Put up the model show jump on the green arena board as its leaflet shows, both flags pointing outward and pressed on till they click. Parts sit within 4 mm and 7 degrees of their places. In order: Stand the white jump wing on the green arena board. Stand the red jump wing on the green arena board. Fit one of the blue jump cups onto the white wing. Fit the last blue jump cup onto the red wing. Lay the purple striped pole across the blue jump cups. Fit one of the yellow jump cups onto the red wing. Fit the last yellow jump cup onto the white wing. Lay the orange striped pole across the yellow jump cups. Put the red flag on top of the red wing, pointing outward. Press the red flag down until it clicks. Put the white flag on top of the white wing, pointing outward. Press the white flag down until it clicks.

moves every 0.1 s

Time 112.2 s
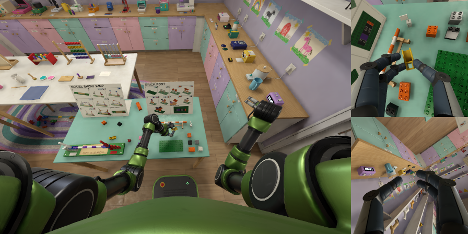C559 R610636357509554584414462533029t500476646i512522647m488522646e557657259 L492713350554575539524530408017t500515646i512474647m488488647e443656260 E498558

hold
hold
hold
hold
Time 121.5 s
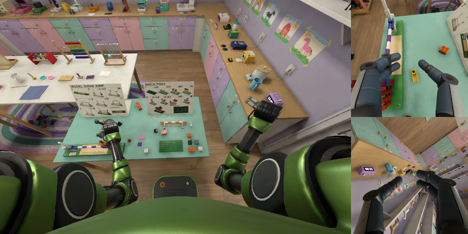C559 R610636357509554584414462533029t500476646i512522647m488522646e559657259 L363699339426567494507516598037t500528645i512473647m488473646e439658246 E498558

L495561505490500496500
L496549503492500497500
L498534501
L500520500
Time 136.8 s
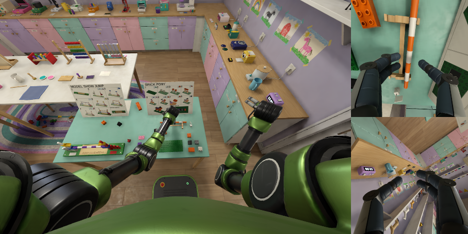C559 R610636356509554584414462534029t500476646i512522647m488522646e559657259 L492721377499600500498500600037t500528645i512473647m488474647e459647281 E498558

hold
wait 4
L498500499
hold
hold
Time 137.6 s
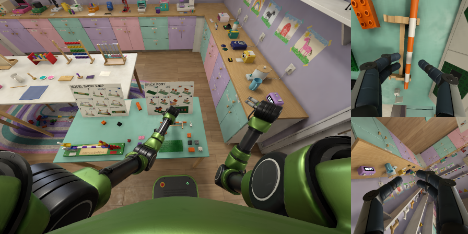C559 R610636356509554584414462534029t500476646i512522647m488522646e559657259 L492721377500600500498500600037t500528645i512473647m488474647e458647281 E498558

hold
L499505499t500496500i500504500m500504500
L499511498501500499500t500495500i500505500m500505500
L499516498i500505500
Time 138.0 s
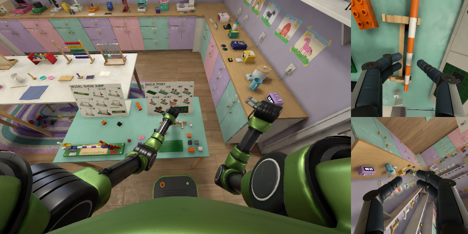C559 R610636356509554584414462534029t500476646i512522647m488522646e559657259 L492723376500600500498500600030t500524645i512477647m488477647e459647282 E498558

L499517498t500497499i500503499m500503499
L499514499t500499500i500502500m500501500
L499510499t500496499i500503499m500503499
Lt500492498i500506499m500507499
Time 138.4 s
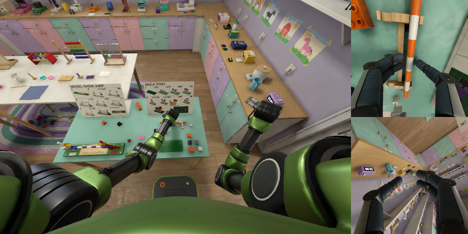C559 R610636356509554584414462534029t500476646i512522647m488522646e559657259 L492729376500600500498500600023t500520645i512480646m488480646e459646283 E498558

Lt500501500i500500501m500500501
Lt500503501i500498501m500498501
hold
hold
Lt500497501i500505500m500505500
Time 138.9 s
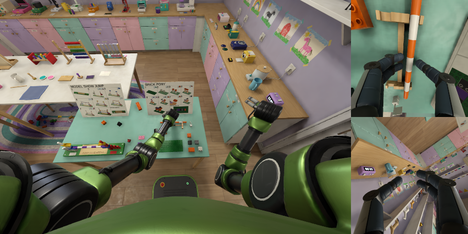C559 R610636356509554584414462534029t500476646i512522647m488522646e559657259 L492729376500600500498500600025t500521645i512479647m488480647e459646283 E498558

Lt500496500
Lt500495500i500505500m500505500
Lt500495500i500505500m500505500
Lt500495500i500505500m500505500
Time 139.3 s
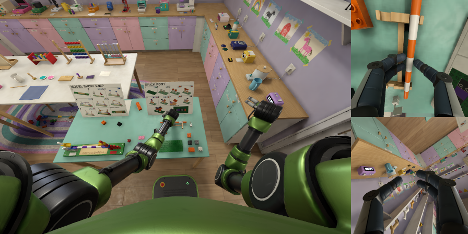C559 R610636356509554584414462534029t500476646i512522647m488522646e559657259 L492729376500600500498500600014t500516645i512485647m488485647e459646283 E498558

Lt500495500i500505500m500505500
Lt500499500i500501500m500501500
Lt500495498i500504498m500505498
Lt500490495i500508496m500508496
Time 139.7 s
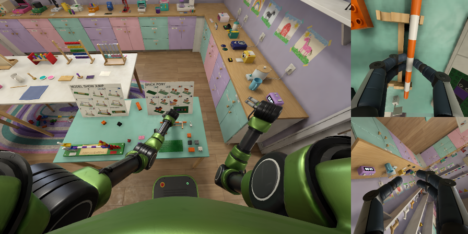C559 R610636356509554584414462534029t500476646i512522647m488522646e559657259 L492729376500600500498500600010t500514646i512487647m488487647e459646283 E498558

Lt500487494i500510495m500511495
Li500510496m500510496
L500495499
L500491499
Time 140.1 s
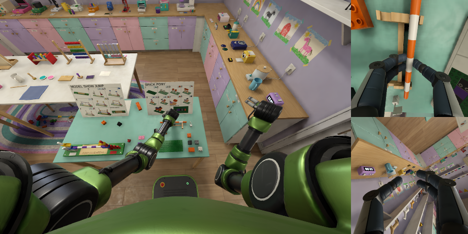C559 R610636356509554584414462534029t500476646i512522647m488522646e559657259 L492728376500600500498500600009t500513645i512488646m488488647e459646283 E498558

L499485499m500511496
L499480499
L499481499
L499485499
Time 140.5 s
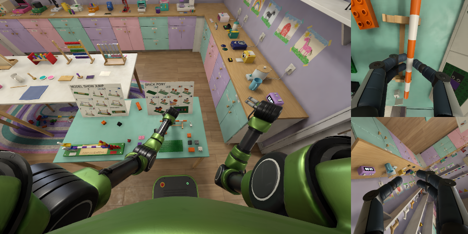C559 R610636356509554584414462533029t500476646i512522647m488522646e559657259 L492722376500600500498500600009t500513645i512488646m488488647e458647281 E498558

L499491499
hold
hold
hold
L494493497502497498500
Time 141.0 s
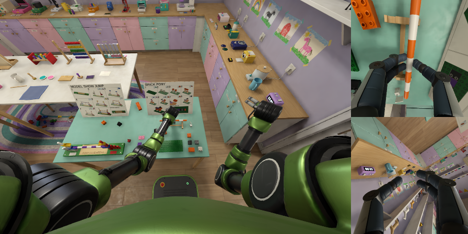C559 R610636356509554584414462534029t500476646i512522647m488522646e559657259 L492721376500600500498500600009t500513645i512488646m488488647e458648280 E498558

L488485494504494495500
L477472489507490491500
L467461485509485488500
L459452482511481485500
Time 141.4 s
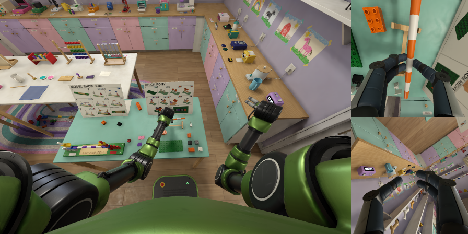C559 R610636356509554584414462533029t500476646i512522647m488522646e559657259 L485713374509599508487493599009t500513645i512488646m488488647e452652271 E498558

L453447479511479484500
L450445478510477483500
L448445478509476483500
L448447477507475483500
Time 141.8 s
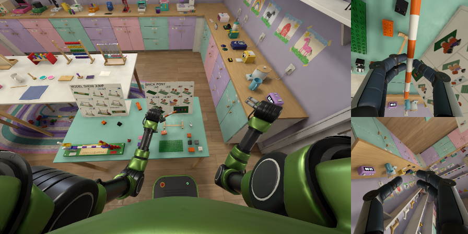C559 R610636356509554584414462533029t500476646i512522647m488522646e559657259 L469694367524594525459487590009t500513645i512488646m488488647e444657254 E498558

L446449477506475483500
L444451476506474483500
L443454475506473482500
L441458474505471482500
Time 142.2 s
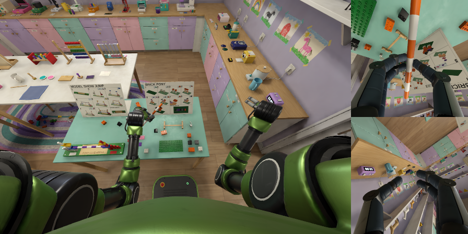C559 R610636357509554584414462533029t500476646i512522647m488522646e559657259 L450676360533585541431492572009t500513645i512488646m488488647e441658242 E498558

L439463473504470481500
L436471473502468481500
L433479472500467480500
L431488471499465479500
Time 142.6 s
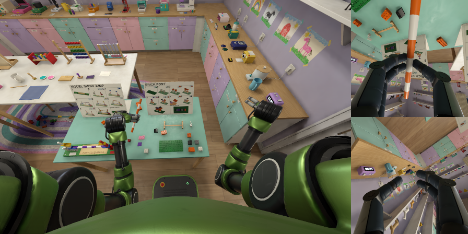C559 R610636357509554584414462533029t500476646i512522647m488522646e559657259 L428665351534575556410509542009t500513645i512488646m488488647e442658236 E498558

L430495470499464479500
L429499470499463479500
L429500470499463479500
L429501470500463478500
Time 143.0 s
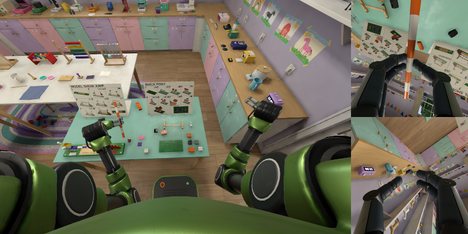C559 R610636357509554584414462533029t500476646i512522647m488522646e559657259 L404663341525568569406534500009t500513645i512488646m488488647e445658235 E498558

L429502470501463479500
L428502470501463479500
L429501470501464480500
L429501470502465480500
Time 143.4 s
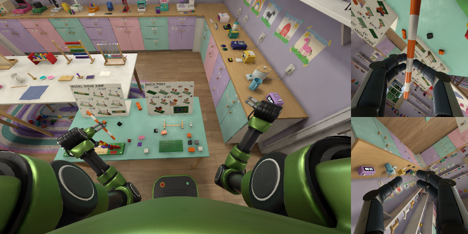C559 R610636357509554584414462533029t500476646i512522647m488522646e559657259 L379664331509562578426557463009t500513645i512488646m488488647e442658241 E498558

L430501470502465481500
L430503470502467480500
L432507472501468480500
L440517475499473480500
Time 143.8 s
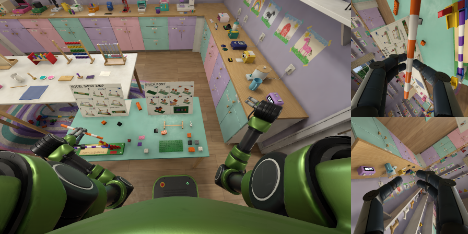C559 R610636357509554584414462533029t500476646i512522647m488522646e559657259 L354665321492560580462572442009t500513645i512488646m488488647e431657247 E498558

L450529479496478479500
L466542485494485480500
L479550491493490482500
L491551496494495486500
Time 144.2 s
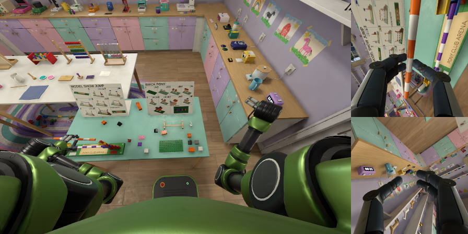C559 R610636357509554584414462533029t500476646i512522647m488522646e559657259 L340678316491567574494574433009t500513645i512488646m488488647e420655251 E498558

L497544498495498490500
L500532499497500494500
L501519499
hold
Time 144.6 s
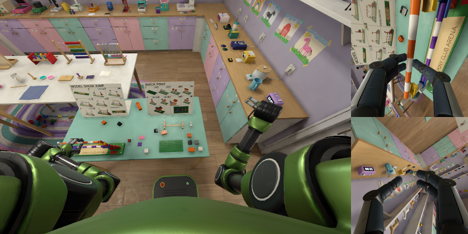C559 R610636357509554584414462533029t500476646i512522647m488522646e559657259 L339691315497570571502571430009t500513645i512488646m488488647e417654252 E498558

hold
L501500499
hold
hold
L500499499
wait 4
L502499499
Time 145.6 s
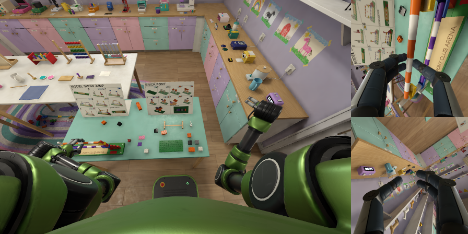C559 R610636357509554584414462534029t500476646i512522647m488522646e559657259 L339692315497570571502571430009t500513645i512488646m488488647e417654252 E498558

hold
hold
hold
hold
L500501499
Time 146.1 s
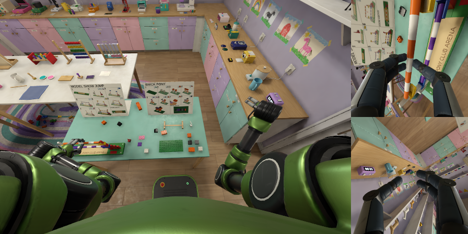C559 R610636357509554584414462534029t500476646i512522647m488522646e559657259 L339692315497570571502571430009t500513645i512488646m488488647e418654252 E498558

L500504500
L501508500t500489496m500512495
L501510500
L501510499
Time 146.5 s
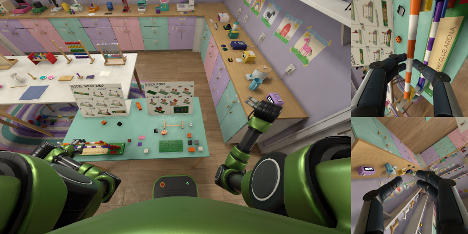C559 R610636357509554584414462534029t500476646i512522647m488522646e559657259 L339695315497570571502571430009t500514645i512488646m488488647e418654252 E498558

L501509499
L501507499
L501506499
hold
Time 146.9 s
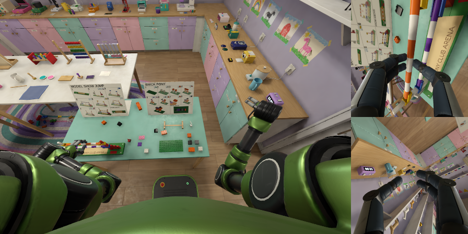C559 R610636357509554584414462534029t500476646i512522647m488522646e559657259 L339698315497570571502571430009t500514645i512488646m488488647e418655252 E498558

hold
hold
Lt500491497i500508498m500509497
Lt500497499i500503499m500503499
Lt500501500i500499500m500499500
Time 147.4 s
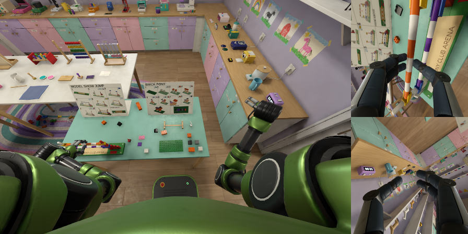C559 R610636357509554584414462534029t500476646i512522647m488522646e559657259 L339698315497570571502571430010t500514645i512487647m488488647e419655252 E498558

Lt500502500i500498500m500498500
Lt500503500i500497500m500497500
Lt500504500i500496500m500496500
Lt500508500i500491500m500491500
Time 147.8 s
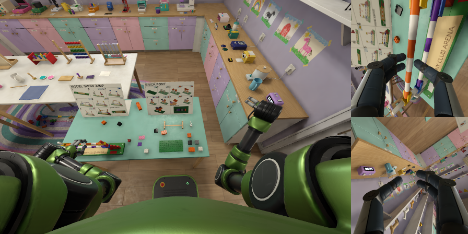C559 R610636357509554584414462534029t500476646i512522647m488522646e559657259 L339698315497570571502571430018t500519645i512483647m488484647e419655252 E498558

hold
hold
hold
L500499499
L500496496
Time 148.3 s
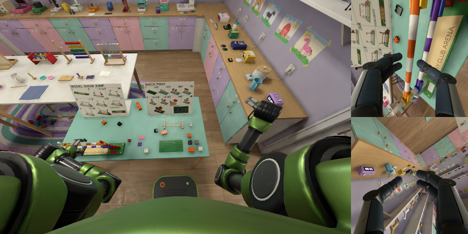C559 R610636357509554584414462534029t500476646i512522647m488522646e559657259 L339698315497570571502571430030t500524645i512477647m488477647e419655252 E498558

L501491492
L503484486500498501500
L506478482501495502500
L511472485503489505500
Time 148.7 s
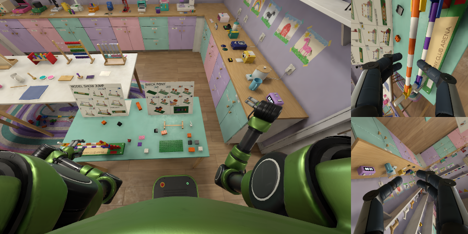C559 R610636357509554584414462534029t500476646i512522647m488522646e559657259 L340694312494570571503571430030t500524645i512477647m488477647e421655250 E498558

L517467491506483509500
L525464500509475512500
L532461507513470513500
L537459512518466511500
